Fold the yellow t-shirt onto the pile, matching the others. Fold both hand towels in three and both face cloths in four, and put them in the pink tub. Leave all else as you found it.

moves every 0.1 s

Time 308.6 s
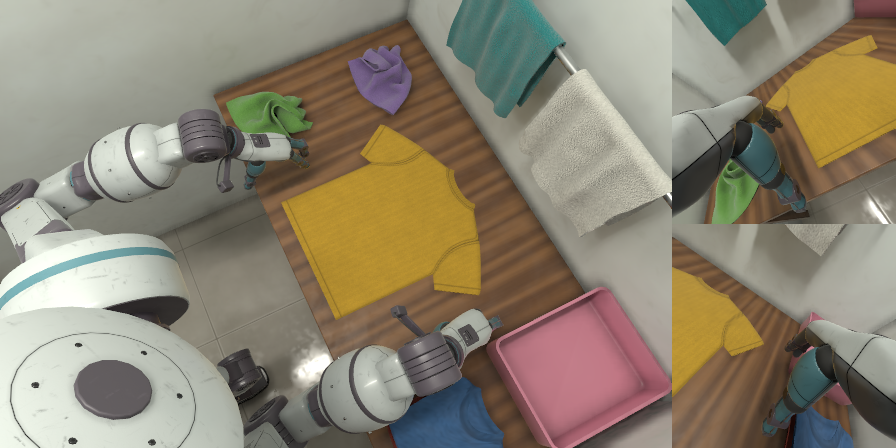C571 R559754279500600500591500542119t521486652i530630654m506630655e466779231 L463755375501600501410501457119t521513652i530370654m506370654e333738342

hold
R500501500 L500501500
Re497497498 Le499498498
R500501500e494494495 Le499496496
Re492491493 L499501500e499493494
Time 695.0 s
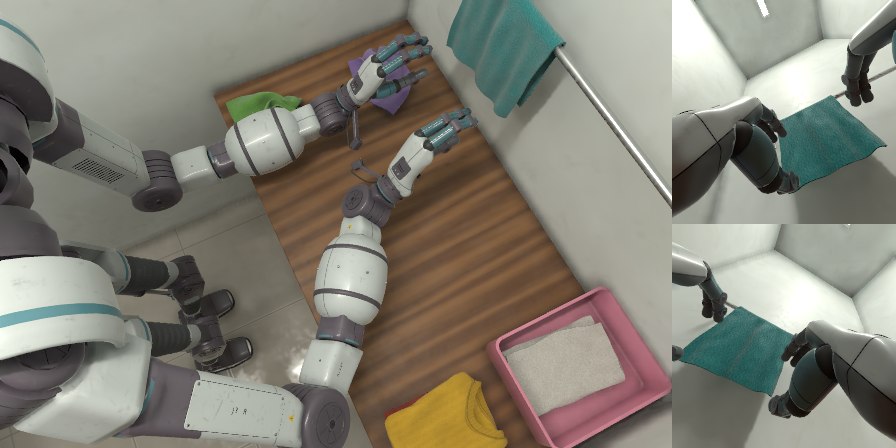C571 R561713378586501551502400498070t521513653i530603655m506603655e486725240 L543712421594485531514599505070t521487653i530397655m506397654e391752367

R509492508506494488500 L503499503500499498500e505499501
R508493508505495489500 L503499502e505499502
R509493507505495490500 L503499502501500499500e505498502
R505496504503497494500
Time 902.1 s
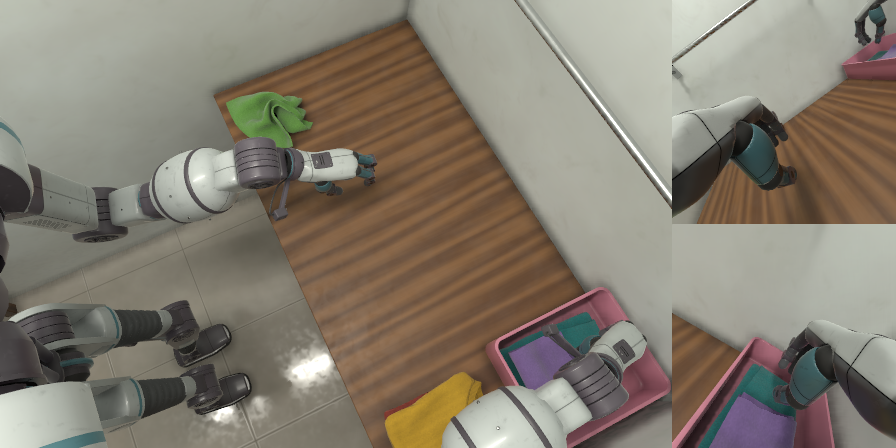C571 R632749274516598508589483542032t521532653i530584654m506584654e501708202 L506744363533594510410534473050t522477653i530407654m506407654e363753346

R479487515501497498500t500494500i500506500m500506500 L506502497500503502500
R473484518501496498500t500493500i500507500m500507500 L508502496500504502500
R472485517501496498500 L509501496499504501500
R471487518502496498500 L509502496499504502500
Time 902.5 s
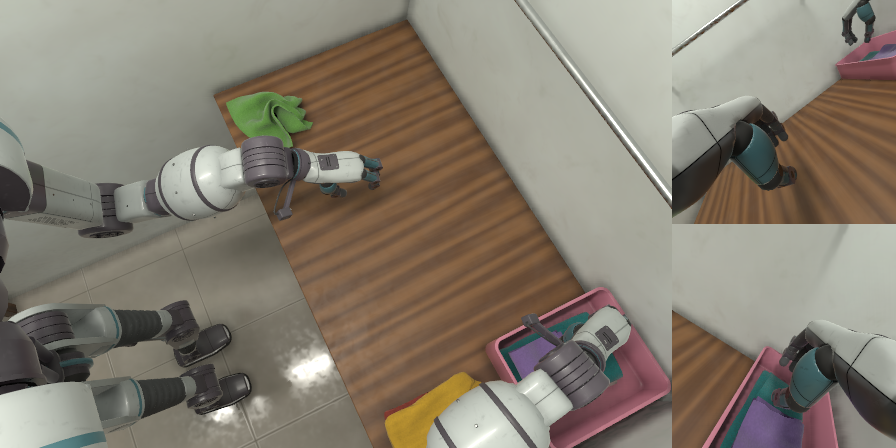C571 R622743281519598509586479546045t521525653i530591654m506591655e497711198 L509745362531595508408532477050t522477653i530407654m506407654e366752349

R469491518502496498500 L509503496500504502500
R467495518501496499500 L510502496500504502500
R465498518501496500500 L510503495499504502500
R464500518500496501500 L510503496499504502500
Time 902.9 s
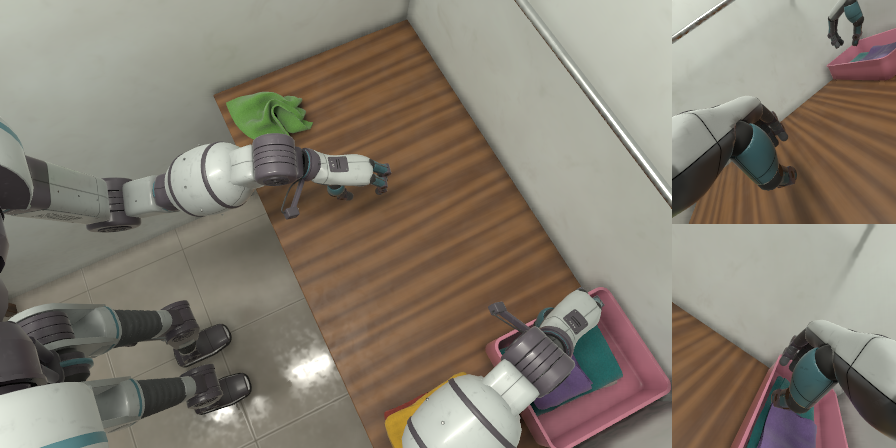C571 R608740289521597512583476550046t521525653i530591654m506591655e492716194 L513746360528596506406529482050t522477653i530407654m506407654e371751352

R463501517500496501500 L510502496500504502500
R461500517500496501500 L511503496500504503500
R459501516500495501500 L511503495500505503500
R460501516499495501500 L511503495499505502500
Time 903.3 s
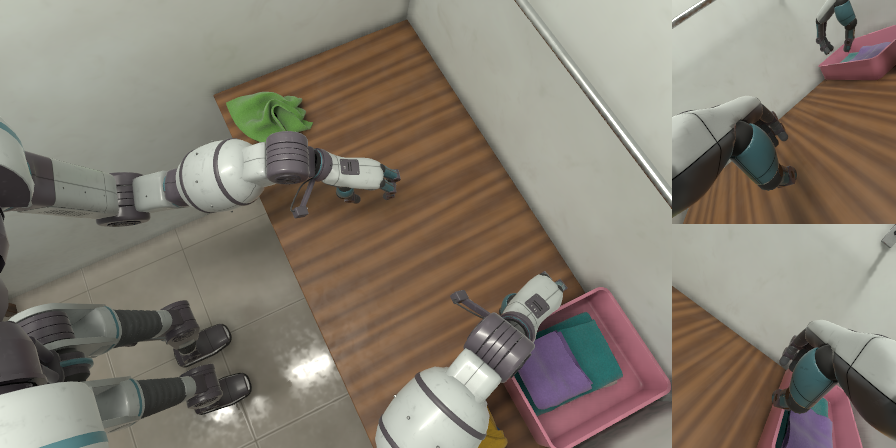C571 R592740296520597513580476555046t521525653i530591654m506591655e486720191 L518747358525597504404525488050t522477653i530407654m506407654e376750355

R460502514499496501500 L510503496499505502500
R460501513500496502500 L510502496499504502500
R460501512500496502500 L510502496500504503500
R461502511500496501500 L510502495500504502500
